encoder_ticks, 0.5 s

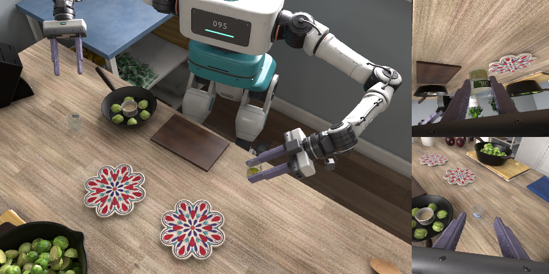R joints 115 115 -99 119 -68 58 -29, 421 -424 152, 71 41 -57, 50 -87 0, 62. L joints 67 71 -63 94 126 -60 124, 533 252 107, 33 -75 -57, 91 41 0, 42. Torso joints 198. Base. Camera 1140 329 978, -60 -22 -77, -37 93 3
3361,3354,920,3398,1275,2704,1717,62,2814,2861,1334,3115,3483,1371,3463,42,198,0,0,2048

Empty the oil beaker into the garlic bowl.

3363,3354,942,3394,1285,2726,1722,62,2868,2761,1266,3236,3389,1453,3606,39,195,0,0,2048
